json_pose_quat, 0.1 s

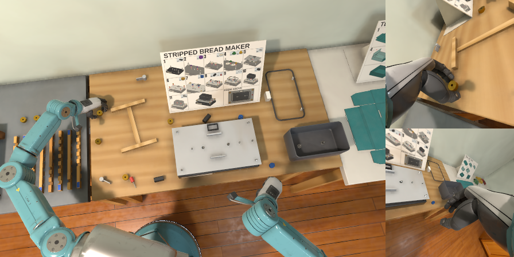R 418 -321 263, 0 0 -100, 87 -49 0, 26, tips 15 26 125, 24 67 126, 7 67 126. L 613 410 16, 0 0 -100, -87 48 0, 37, tips 15 -21 125, 23 -73 125, 6 -73 125. Base. Camera 268 -124 1195, 31 8 -95, 26 -97 0
{"right": {"position": [0.418, -0.321, 0.263], "rotation": [0.000, -0.862, -0.507, 0.002], "gripper": 0.026, "thumb": [0.015, 0.026, 0.125], "index": [0.024, 0.067, 0.126], "middle": [0.007, 0.067, 0.126]}, "left": {"position": [0.613, 0.410, 0.016], "rotation": [0.000, -0.508, 0.861, 0.002], "gripper": 0.037, "thumb": [0.015, -0.021, 0.125], "index": [0.023, -0.073, 0.125], "middle": [0.006, -0.073, 0.125]}, "base": [0.000, 0.000, 0.000]}

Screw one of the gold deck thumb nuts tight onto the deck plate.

{"right": {"thumb": [0.015, 0.027, 0.125], "middle": [0.006, 0.067, 0.126]}, "left": {"gripper": 0.031, "thumb": [0.015, -0.027, 0.125], "index": [0.023, -0.068, 0.125], "middle": [0.006, -0.068, 0.125]}}
